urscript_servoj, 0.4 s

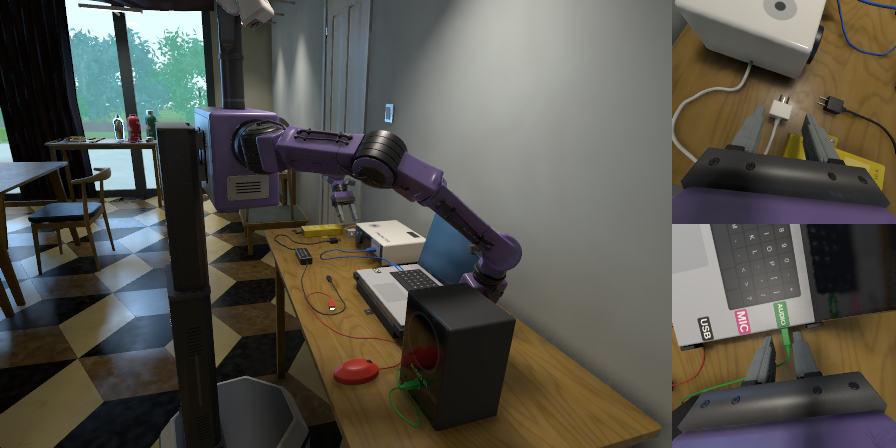R joints 101 59 29 59 135 67 -132, 506 -515 83, 6 35 -93, 99 -14 1, 27. L joints 91 41 41 59 5 -64 87, 576 293 76, 3 -61 -79, -100 -5 0, 54. Torso joints 826. Base. Camera -166 -1139 585, 41 86 -31, 91 -42 3
servoj([1.7692, 1.0218, 0.5001, 1.0225, 2.3613, 1.1777, -2.3048]) # right
rq_move(183) # right
servoj([1.5819, 0.7241, 0.7238, 1.0284, 0.0919, -1.1239, 1.5181]) # left
rq_move(109) # left
set_torso([0.826])
set_base([0.000, 0.000, 0.0000])

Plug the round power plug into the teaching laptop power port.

servoj([2.2187, 1.1699, 0.2588, 1.5929, 2.0951, 0.9648, -1.8538]) # right
rq_move(174) # right
servoj([1.5820, 0.7240, 0.7239, 1.0277, 0.0922, -1.1247, 1.5184]) # left
set_base([0.000, 0.000, -0.0002])
